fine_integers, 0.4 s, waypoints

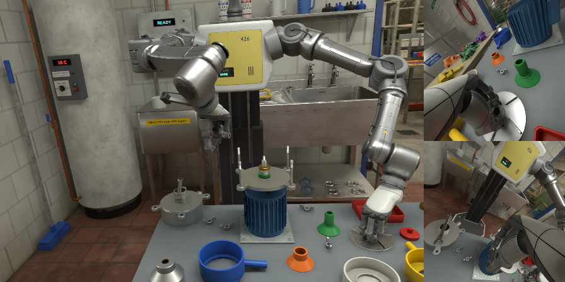R 655 -54 302, 0 -1 -100, -94 34 0, 1, tips 18 39 122, 19 64 123, 7 48 71, -11 45 62. L 653 385 21, 0 0 -100, -71 70 0, 19, tips 15 -27 134, 27 -63 136, 6 -61 135, -11 -44 67. Base. Camera 1456 42 602, -94 -12 -32, -10 99 -7
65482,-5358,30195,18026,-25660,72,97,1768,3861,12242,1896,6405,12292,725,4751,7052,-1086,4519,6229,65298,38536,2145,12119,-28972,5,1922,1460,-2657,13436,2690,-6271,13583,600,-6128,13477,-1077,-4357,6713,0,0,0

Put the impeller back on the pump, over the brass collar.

65428,-5406,30257,18034,-25671,67,0,1576,4284,12093,1954,6006,12142,722,4750,7062,-1088,4516,6237,65430,38485,8788,12123,-28988,20,422,1752,-5511,12538,2336,-4676,12981,578,-4869,12911,-1076,-4458,6307,14,5,-2
